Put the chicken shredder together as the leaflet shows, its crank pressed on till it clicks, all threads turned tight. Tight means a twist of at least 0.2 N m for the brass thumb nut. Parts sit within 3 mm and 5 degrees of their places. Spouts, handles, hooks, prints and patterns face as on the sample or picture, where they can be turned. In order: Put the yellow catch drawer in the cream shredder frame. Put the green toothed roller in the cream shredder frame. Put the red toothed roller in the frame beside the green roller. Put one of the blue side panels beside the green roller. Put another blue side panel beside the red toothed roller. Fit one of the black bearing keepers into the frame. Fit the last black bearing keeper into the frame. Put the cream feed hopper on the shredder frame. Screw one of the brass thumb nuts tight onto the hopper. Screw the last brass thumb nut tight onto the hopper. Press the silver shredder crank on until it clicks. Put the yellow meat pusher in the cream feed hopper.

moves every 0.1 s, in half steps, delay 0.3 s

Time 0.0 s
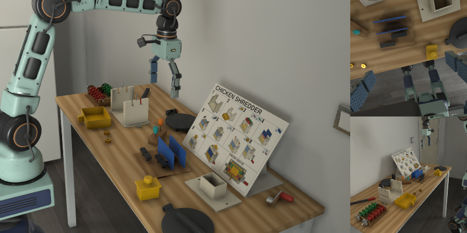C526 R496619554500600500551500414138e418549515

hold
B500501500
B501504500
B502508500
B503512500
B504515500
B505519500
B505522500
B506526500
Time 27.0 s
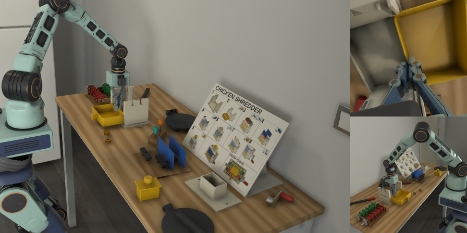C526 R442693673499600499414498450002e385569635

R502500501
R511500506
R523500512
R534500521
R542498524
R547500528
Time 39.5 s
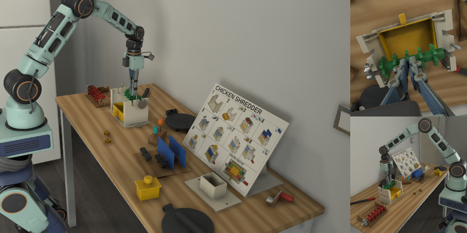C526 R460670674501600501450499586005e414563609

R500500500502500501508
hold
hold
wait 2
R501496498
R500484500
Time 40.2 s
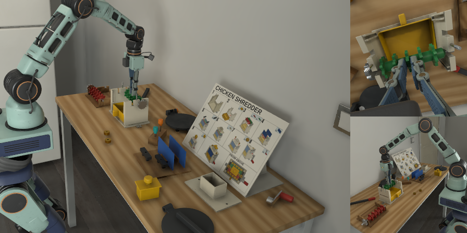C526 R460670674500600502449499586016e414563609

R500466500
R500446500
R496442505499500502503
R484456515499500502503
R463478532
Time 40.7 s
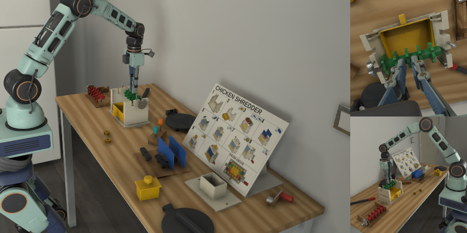C526 R460665674500600502449499586014e413562608

R440494553498500499500
R421498571
R412500579
R411502581
R415504576
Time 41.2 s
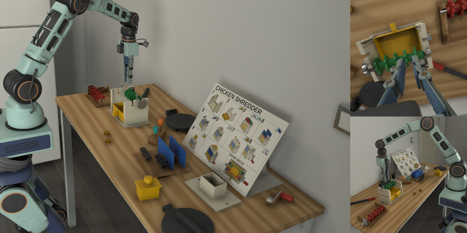C526 R451657683500600501450499586017e409560609

R420510572
R424530568
R426550565499500502500
R424560568
R425562569e471544561
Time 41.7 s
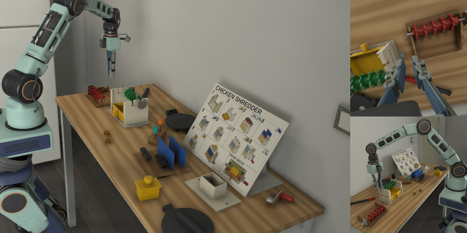C526 R428659703500600501450500586017e403564621

R431558561e471542555
R444550548
R469542527
R490530510
R499516502
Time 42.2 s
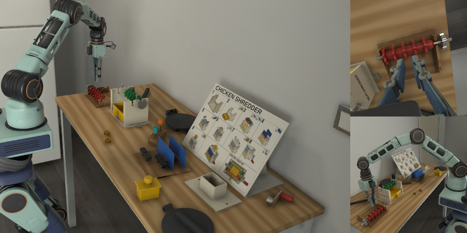C526 R408674721499600499450500586017e397576637

hold
hold
R501506498
R501514498501500498500
R501526498
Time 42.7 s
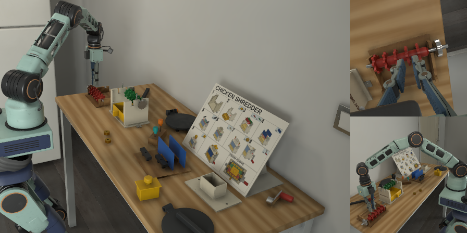C526 R405680723499600500450500586017e396580641

R498530499
R500528500
R500520500
R500510500
hold
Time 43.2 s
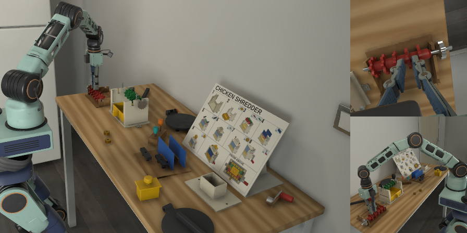C526 R406685723500600500450500586017e397581642

hold
R500500500500500500483
hold
hold
hold
hold
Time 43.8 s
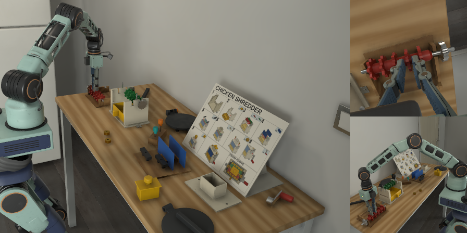C526 R406687723500600501450500586015e397582643

hold
hold
hold
R500486500
R500468500
R503436500500502500500
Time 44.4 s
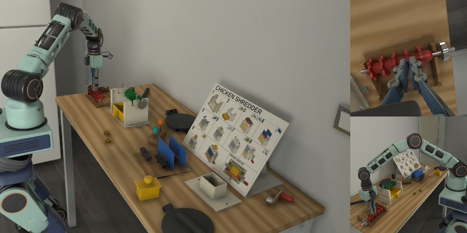C526 R406687723500600500450500586005e397582643

R504410495500508500500
R514394485500524500500
R523390472498544499500
R535400461498564499500
R541418453500574500500
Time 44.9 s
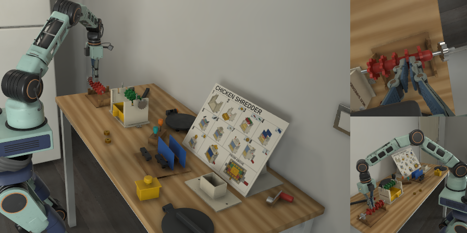C526 R406673722500600501454499589005e396577639

R544438448499582502500
R545456447499582502500
R544476448498582499500
R543488447498582499500
R543496450499582502500
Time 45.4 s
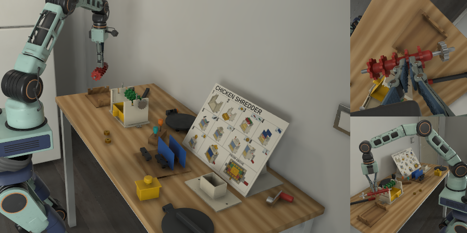C526 R416650710499600501517499599005e394565628

R544498448499582502500
R544498448498582499500
R543498447498582499500e489486482
R543498447498582499500
R543498450500580500500
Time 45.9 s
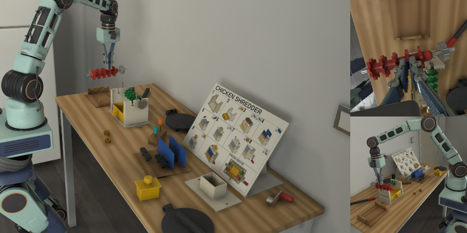C526 R428648696499600501581500559005e393559619

R543498450500582500500
R544498448500582500500
R544498448500582500500
R544498448500582500500
R543498450500580500500
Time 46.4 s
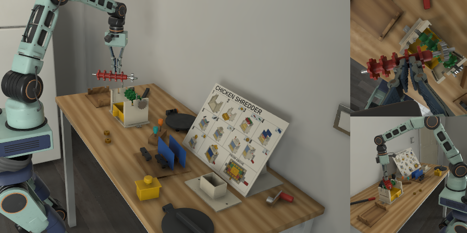C526 R440648682500600501599500485005e391555613

R541498453498574499500
R532504461498562499500
R522514471500546500500
R512540484500524500500
R505560494500508500500
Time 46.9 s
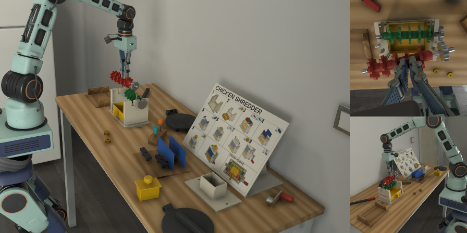C526 R452648669501600501564500423005e391553609

R500556500
R499536502
R498516499
hold
hold
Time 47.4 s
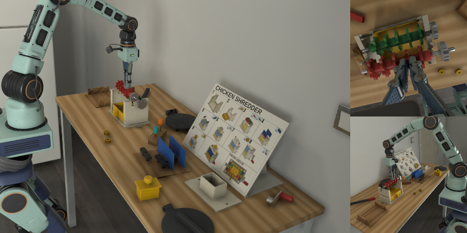C526 R454660666501600501550500414005e393555612

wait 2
R499500502
R499504504
R499508504499500502500
R499508502
R500508500
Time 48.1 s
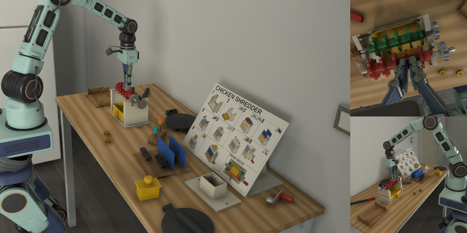C526 R454662666501600501550501414005e394555612

R500508497
R501510498
R500510500
R500510500e497504508
R500508500
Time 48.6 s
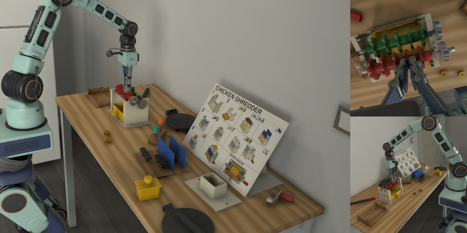C526 R454665667500600500550500414005e395556614

R500508500
R498510499
R498510499
R500510500
R500510500
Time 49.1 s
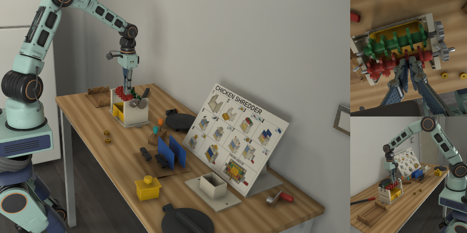C526 R454667667500600500550500414005e395557615

R500510500
R498508499
R499508502
R499508502
R500498500
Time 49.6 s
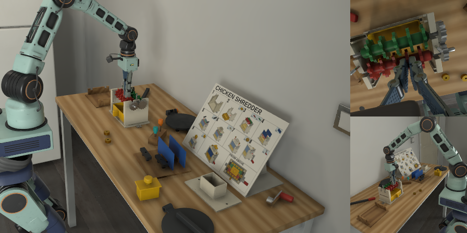C526 R454671667500600500550500414005e396558616

hold
hold
hold
hold
hold
R499500502500500500510
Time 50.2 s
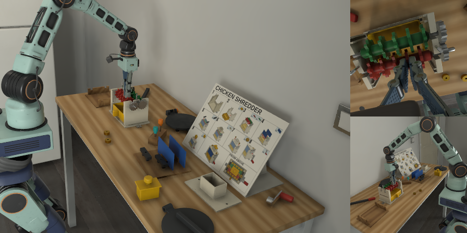C526 R454671667500600501551500414005e396558616

R499500502500500500508
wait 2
R501498498
R500484497
R502468497500502500504
R507448488500506500500
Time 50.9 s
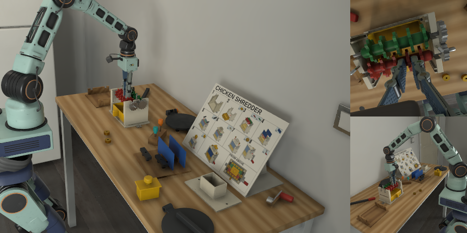C526 R454671667500600500551500414014e396558617

R518442473500514500500
R538454446500530500500
R556474422500544500500
R566490407500552500500
R568498401500554500500
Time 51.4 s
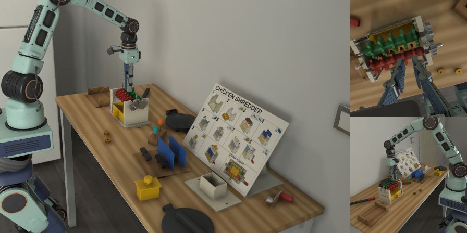C526 R456659662500600501543501410018e394555612

R570506397500556500500
R570514397499556502500
R570520397499556502500
R570524400498556499500
R570524400498556499500
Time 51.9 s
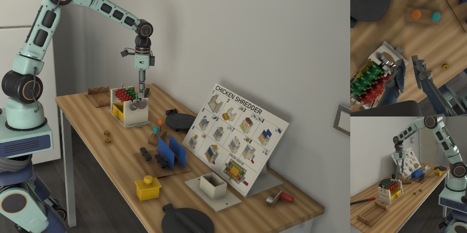C526 R475658637500600501495501400018e398554606

R569522402498554499500e550528503
R569522399498554499500e554532501
R569524399500556497500e559536495
R569524402500556497500
R567522405498552499500
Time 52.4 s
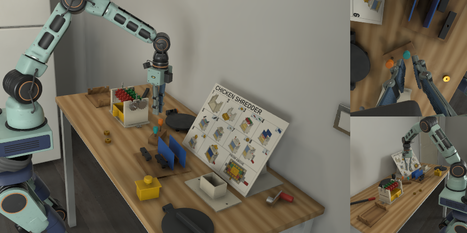C526 R494664609499600500445500416018e412560605

R556520419498544499500
R545520434500536497500
R527522461500522497500
R512522484500510500500
R504514498
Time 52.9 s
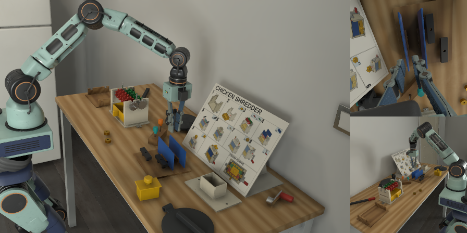C526 R511670585499600500413500451018e429571602

hold
hold
hold
R501508498500500497500
R502518497
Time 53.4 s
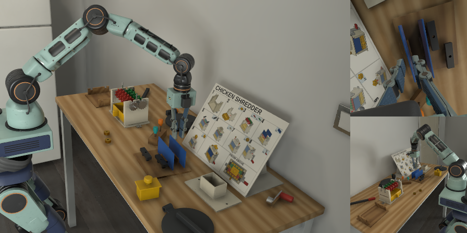C526 R514674581499600500410500457018e433575600

R501528498
R501534498
R500530500
R500520500
R500510500
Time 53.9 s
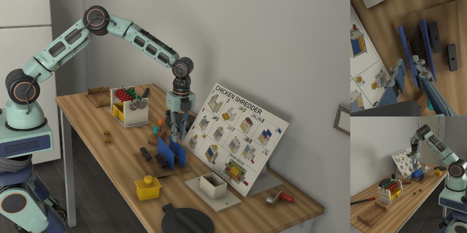C526 R514679581501600500410501457018e434576600

hold
hold
R500500500500498500482
hold
hold
hold
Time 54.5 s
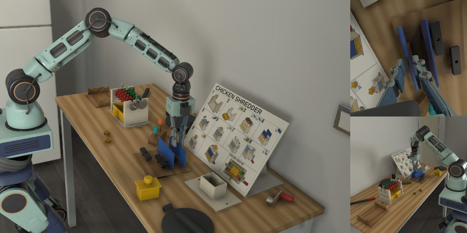C526 R514682581501600500410501457018e435578601

hold
hold
hold
hold
R500484500
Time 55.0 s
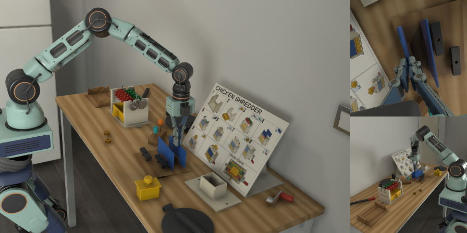C526 R514682581501600500410501456003e435578601

R499464502
R496432505
R495408514
R483402540
R468414569
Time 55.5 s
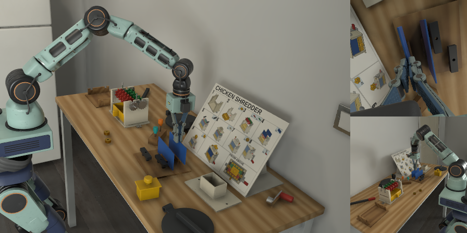C526 R514677581501600500410501456003e434576600

R457434593499498502500e442466534
R449450607e441472538
R448462611502496501500e442476534
R447462613e447478527
R448464611502498501500
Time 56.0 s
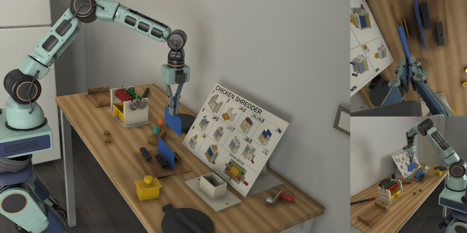C526 R506655597501600500410501456003e422566604

R447466613499498502500
R447470613500496500500
R446476615502496501500
R448484616
R448492619502498501500
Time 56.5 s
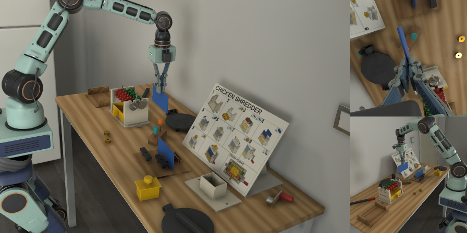C526 R492645628501600500411501453003e407560612

R445498619502496501500
R446498615
R448500611500498500500
R452506604501498498500
R462526579e485524536
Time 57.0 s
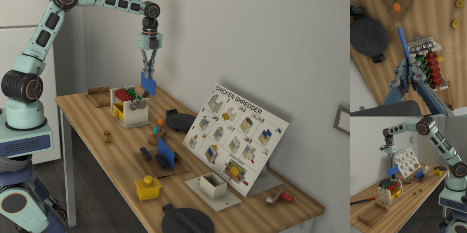C526 R477642659501600500413500451003e399561620

R477542550502498501500e491522531
R490546523502498501500
R498538506
R500520500
hold
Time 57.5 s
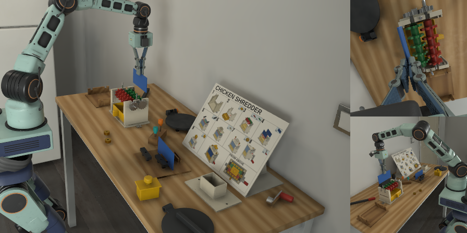C526 R467648681501600500414500449003e395567630

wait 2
R500500497
R500504497
R500508497
R501510498
R500510500
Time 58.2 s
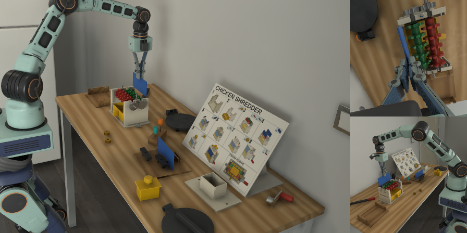C526 R467652681501600501414501449003e395568631

R500510500
R500512500
R500512500
R500510500
R500510500
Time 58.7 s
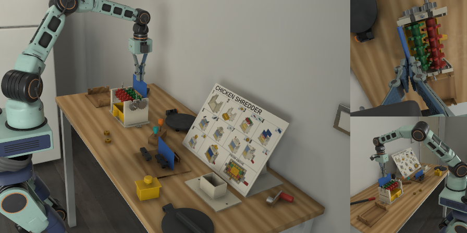C526 R467655680501600501414501449003e395569631

R500510500
R500512500
R500510500
R500510500
R500510500
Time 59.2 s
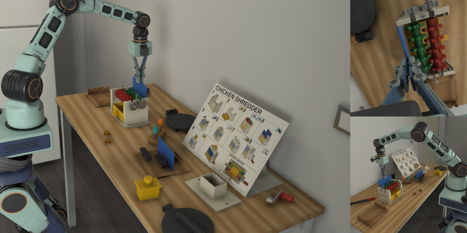C526 R467658680501600501414501449003e395569632

R500510500
R500510500
R500510500
R500512500
R500512500
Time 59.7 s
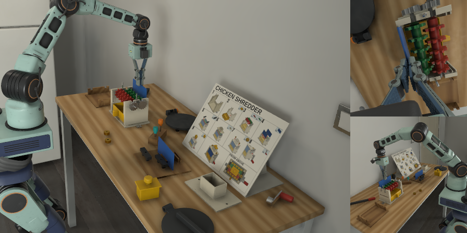C526 R467661680501600501414501449003e396570633

R500510500
R500510500
R500510500
R500512500
R501510498
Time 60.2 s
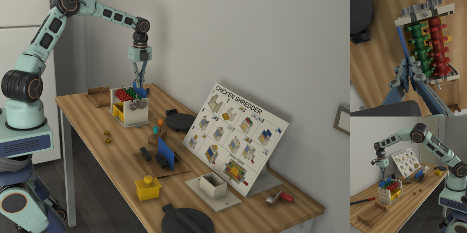C526 R467664680501600501414501449003e396571633

R501510498
R500510500
R499510502
R500510500
R500510500
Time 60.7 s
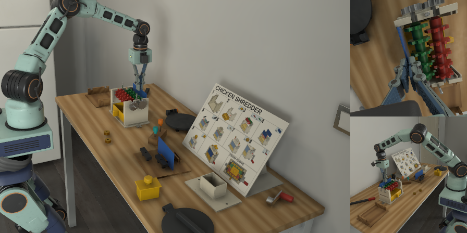C526 R467667680500600501414501449003e396571634

R500510500
R500510500
R500500500
hold
hold
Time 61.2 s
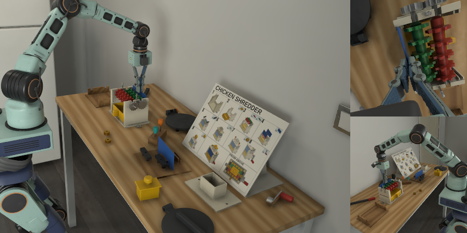C526 R467669680501600501414501449003e396572634

hold
hold
hold
R500500500500500500510
R500500500500500500506
hold
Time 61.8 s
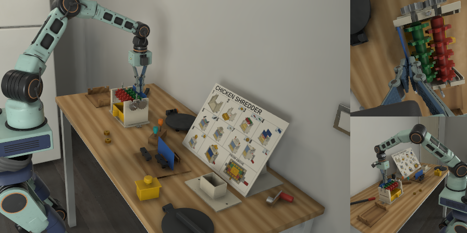C526 R467669680501600501414501449003e396572634

hold
hold
R500488500
R500472497500500500506
R504454485
R511444468500502500500
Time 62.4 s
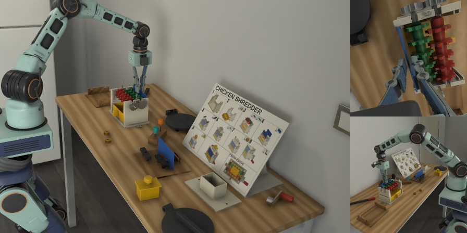C526 R467669680501600501414501449012e396572634

R523456437
R530480407
R537494385499502502500
R540498380499504502500
R539504382
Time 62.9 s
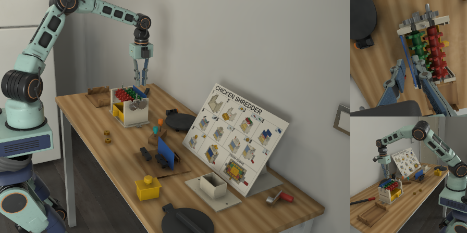C526 R469658673501600501413501450018e396567629

R538512381500504500500
R539518379
R540520380e528498476
R540524380497502500500e533504480
R538524383497504500500
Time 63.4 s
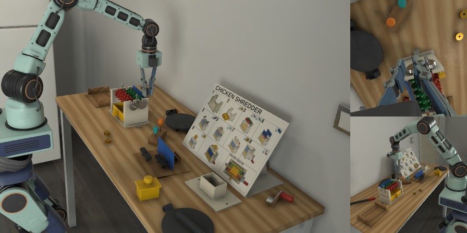C526 R480659641500600501412501452018e400560617

R538524381
R539524379500504500500
R539524382500504500500
R537522385
R534522393497502500500
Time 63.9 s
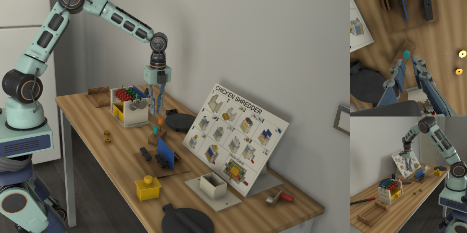C526 R491665609500600500411500454018e410560609

R529520409
R520522440498502499500
R510524470
R504518491
hold
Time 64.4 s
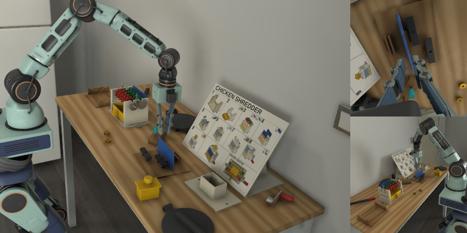C526 R500671579499600500410499457018e423565600

hold
hold
R502506501
R504516501
R504528501
